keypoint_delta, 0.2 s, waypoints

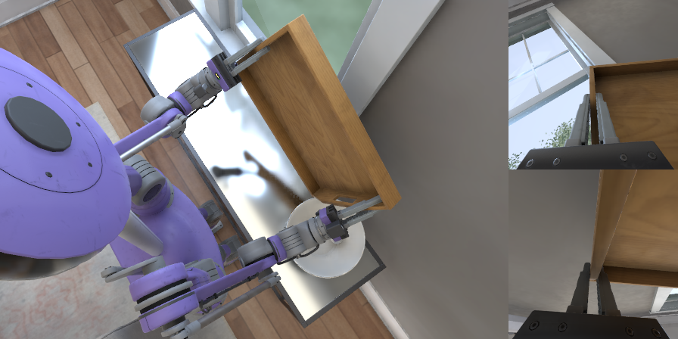R 309 772 143, 83 -45 34, -54 -47 70, 11. L 27 620 465, 74 -65 13, 54 47 -70, 11. Camera 1960, 2 96 28, 100 -2 0

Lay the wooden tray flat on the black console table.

R487498520498525529510537515 L480516521505518534517530520
